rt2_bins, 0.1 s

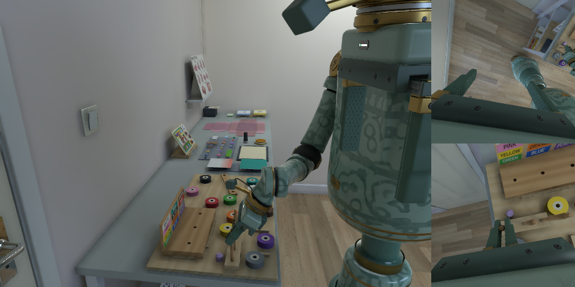R 423 21 102, 53 -7 -85, -14 -99 0, 9. L 292 450 500, 0 0 -100, 0 -100 0, 110. Base. Camera 441 725 611, 2 -95 -31, -100 -1 -3

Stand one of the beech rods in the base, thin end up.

0 129 127 136 128 128 128 255 128 128 128 128 128 128 0 128 128 128
